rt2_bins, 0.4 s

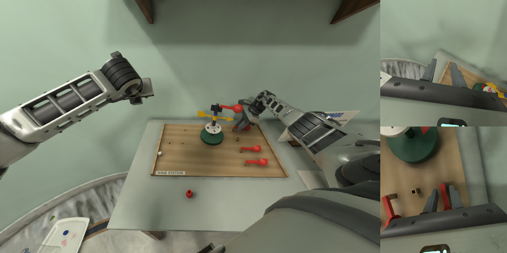R 476 -518 43, 19 36 -91, 89 -45 0, 28. L 590 -51 301, 75 -13 -65, -17 -98 0, 35. Base. Head -26 43. Camera 114 -36 546, 66 -32 -68, -43 -90 0

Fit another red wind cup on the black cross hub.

0 128 128 128 128 129 128 255 128 128 128 128 128 128 174 128 128 128 128 128
